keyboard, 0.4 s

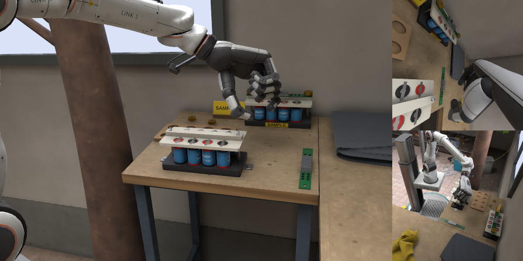R 137 299 769, 34 78 -52, 84 -1 54, 30, tips 23 30 159, 23 101 158, 9 62 106, -14 57 94, -30 56 85. Base. Camera 438, -3 39 92, 100 7 0

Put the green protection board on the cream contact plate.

> d44 f10 s12 i3 e14 j2 x8 thumb 0 5 -5 index 0 -4 0
